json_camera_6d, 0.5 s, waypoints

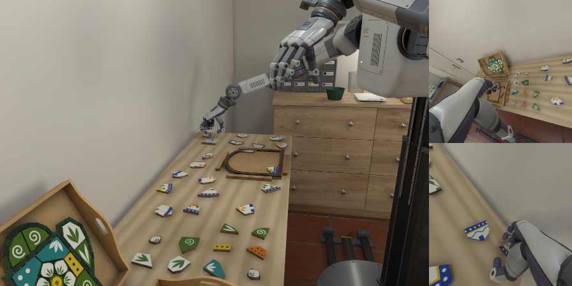R -10 -42 1678, 3 95 32, -99 7 -11, 27, tips 16 17 107, 16 77 108, 6 43 74, -10 40 66, -21 39 59. L 182 -139 791, 3 94 33, 91 -16 39, 96, tips 15 12 123, 21 -106 124, 4 -106 125, -13 -107 122, -28 -104 102. Base. Camera 1338, -3 -94 -33
{"right": {"position": [-0.010, -0.042, 1.678], "rotation": [0.125, 0.317, -0.940, -0.992, 0.072, -0.107], "gripper": 0.027, "thumb": [0.016, 0.017, 0.107], "index": [0.016, 0.077, 0.108], "middle": [0.006, 0.043, 0.074], "ring": [-0.010, 0.040, 0.066], "little": [-0.021, 0.039, 0.059]}, "left": {"position": [0.182, -0.139, 0.791], "rotation": [-0.423, -0.287, 0.859, 0.906, -0.161, 0.392], "gripper": 0.096, "thumb": [0.015, 0.012, 0.123], "index": [0.021, -0.106, 0.124], "middle": [0.004, -0.106, 0.125], "ring": [-0.013, -0.107, 0.122], "little": [-0.028, -0.104, 0.102]}, "base": [0.000, 0.000, 0.000]}

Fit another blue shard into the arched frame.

{"right": {"position": [-0.038, -0.046, 1.717], "rotation": [-0.112, 0.334, -0.936, -0.993, -0.009, 0.116], "gripper": 0.028, "thumb": [0.016, 0.017, 0.107], "index": [0.015, 0.077, 0.108], "middle": [0.006, 0.044, 0.073], "ring": [-0.010, 0.040, 0.065], "little": [-0.021, 0.039, 0.059]}, "left": {"position": [0.182, -0.139, 0.791], "rotation": [-0.423, -0.287, 0.859, 0.906, -0.162, 0.392], "gripper": 0.096, "thumb": [0.015, 0.012, 0.123], "index": [0.021, -0.106, 0.124], "middle": [0.004, -0.106, 0.125], "ring": [-0.013, -0.107, 0.122], "little": [-0.028, -0.104, 0.102]}, "base": [0.000, 0.000, 0.000]}
